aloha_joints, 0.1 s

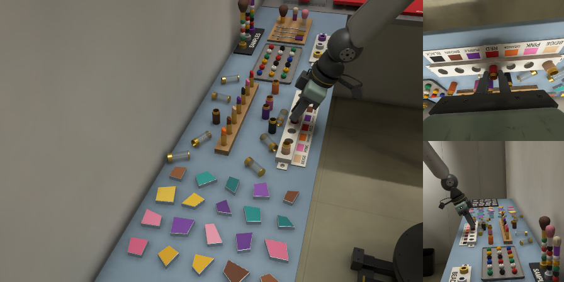R joints -23 36 -11 112 1 9 13, 592 111 44, 41 -1 -91, 0 100 -1, 20. Torso joints 495. Base. Camera 500 1000 689, 26 -72 -64, -95 -32 -3
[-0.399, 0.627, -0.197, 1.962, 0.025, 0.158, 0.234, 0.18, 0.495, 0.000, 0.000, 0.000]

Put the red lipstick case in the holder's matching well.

[-0.399, 0.626, -0.197, 1.962, 0.025, 0.159, 0.234, 0.32, 0.495, 0.000, 0.000, 0.000]
